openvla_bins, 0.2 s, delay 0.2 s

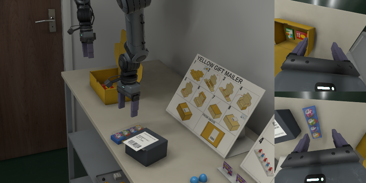R -39 73 1571, -4 90 43, -61 -37 70, 76. L -257 -191 2022, 7 98 20, -40 -15 90, 80. Base. Camera 863, 4 -90 -44

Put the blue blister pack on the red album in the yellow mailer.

129 129 126 128 128 128 207 128 128 128 128 128 128 217 128 128 128
